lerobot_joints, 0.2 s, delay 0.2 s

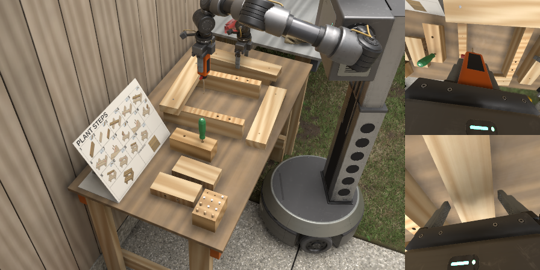R joints 87 47 -123 112 -58 -15 -5, 420 -342 81, 0 -1 -100, -41 -91 1, 110. L joints 109 -6 -121 63 -69 31 -49, 607 30 302, 0 0 -100, -47 -88 0, 42. Torso joints 803. Base. Camera 574 1499 1338, 2 -72 -70, -100 -3 0
{"right_j1.pos": 86.5, "right_j2.pos": 47.3, "right_j3.pos": -123.0, "right_j4.pos": 111.7, "right_j5.pos": -57.6, "right_j6.pos": -14.6, "right_j7.pos": -4.9, "right_grip.pos": 100, "left_j1.pos": 108.8, "left_j2.pos": -6.0, "left_j3.pos": -120.7, "left_j4.pos": 63.0, "left_j5.pos": -68.7, "left_j6.pos": 31.2, "left_j7.pos": -48.5, "left_grip.pos": 38, "t1.pos": 802.6, "forward.pos": 0.0, "left.pos": 0.0, "turn_left.pos": 0.0}

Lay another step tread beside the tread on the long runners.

{"right_j1.pos": 84.6, "right_j2.pos": 47.3, "right_j3.pos": -122.5, "right_j4.pos": 110.4, "right_j5.pos": -56.7, "right_j6.pos": -15.5, "right_j7.pos": -6.1, "right_grip.pos": 100, "left_j1.pos": 108.8, "left_j2.pos": -6.0, "left_j3.pos": -120.7, "left_j4.pos": 63.0, "left_j5.pos": -68.8, "left_j6.pos": 31.3, "left_j7.pos": -48.6, "left_grip.pos": 23, "t1.pos": 802.8, "forward.pos": 0.1, "left.pos": 0.0, "turn_left.pos": 0.0}
